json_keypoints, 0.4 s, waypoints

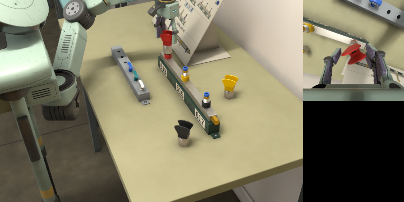R 691 145 171, 0 0 -100, -32 95 0, 69. Base. Camera 170 -1153 921, 25 75 -61, 93 -35 -5
{"arm": {"points": [691.2, 145.0, 290.7, 704.8, 102.9, 170.7, 676.5, 187.0, 170.8]}, "base": [0.0, 0.0, 0.000]}

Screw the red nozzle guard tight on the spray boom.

{"arm": {"points": [690.9, 145.2, 290.7, 731.7, 128.1, 170.7, 649.6, 161.7, 170.8]}, "base": [0.0, 0.1, 0.000]}
